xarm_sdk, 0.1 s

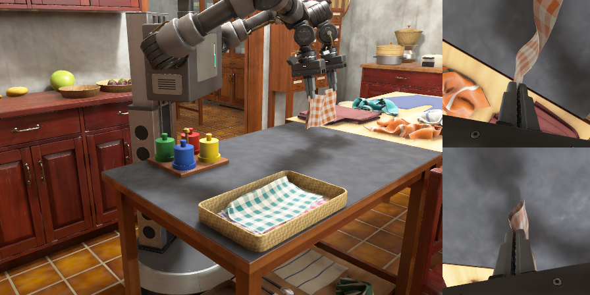R 533 -15 184, 16 -3 -99, -94 31 -16, 2. L 599 157 188, 19 -3 -98, -95 26 -19, 2. Base. Camera 670 -1391 418, -31 90 -30, 95 33 -1
right.set_servo_cartesian([532.6, -15.1, 184.5, -170.7, 1.1, -107.9])
right.set_gripper_position(17)
left.set_servo_cartesian([598.6, 157.5, 188.0, -169.0, 1.0, -104.9])
left.set_gripper_position(16)
base.move(0.0, 0.0, 0.0)

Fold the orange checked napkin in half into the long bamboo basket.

right.set_servo_cartesian([558.2, -34.3, 189.1, -168.2, 1.2, -103.5])
right.set_gripper_position(35)
left.set_servo_cartesian([609.3, 141.9, 192.8, -166.9, 1.5, -101.2])
left.set_gripper_position(30)
